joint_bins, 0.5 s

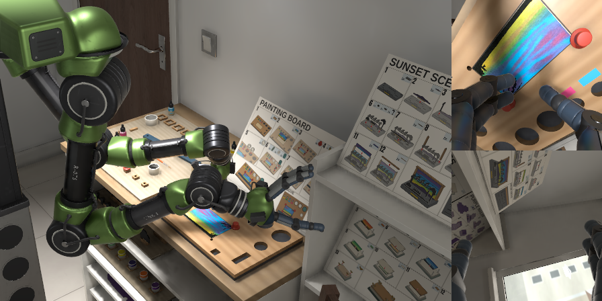R joints 46 -20 141 1 -58 -1, 397 -550 1196, 68 -69 24, -17 17 97, 126, tips 0 -75 146, 12 74 147, -12 74 147. L joints -43 23 79 -32 -95 -104, 498 -112 902, -10 -8 -99, 78 61 -13, 28, tips 0 23 146, 12 -22 146, -12 -22 146. Torso joints 687. Base. Camera -435 -1250 1952, 55 66 -51, 77 -64 1

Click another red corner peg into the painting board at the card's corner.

128 128 128 128 128 128 255 128 128 128 128 128 128 128 128 128 163 83 189 136 137 84 57 128 128 128 128 128 128 128 128 128 128 128 128 128
